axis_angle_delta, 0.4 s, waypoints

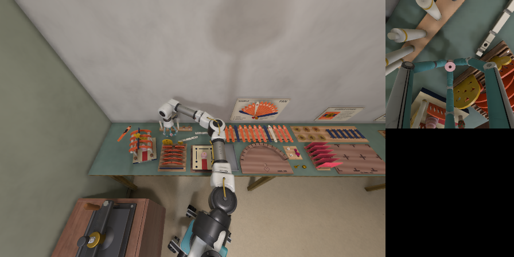R 600 -506 53, 0 0 -100, -71 70 0, 18, tips 0 -14 199, 14 8 199, -13 8 199. Base. Head -59 53. Camera 130 -74 965, 30 -51 -80, -86 -51 0

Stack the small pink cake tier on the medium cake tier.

position: -15.3 0.8 4.5; rotation: 0.35 0.94 0.01 0.1; gripper: 0.3; thumb: 0.0 1.1 -0.4; index: -1.4 -0.8 -0.5; middle: 1.4 -0.9 -0.6
base: 0.0 0.0 0.0
head: 0.1 0.0
